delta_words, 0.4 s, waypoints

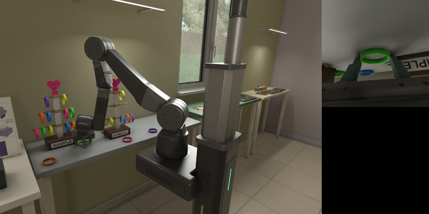R -433 504 1022, -30 75 59, -89 0 -45, 60. Base. Camera 522, 1 27 96, 100 -3 0

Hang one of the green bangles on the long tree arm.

R right 4 up 25 tipaway 2 ccw 2 tipright 4 close 5 B500500500
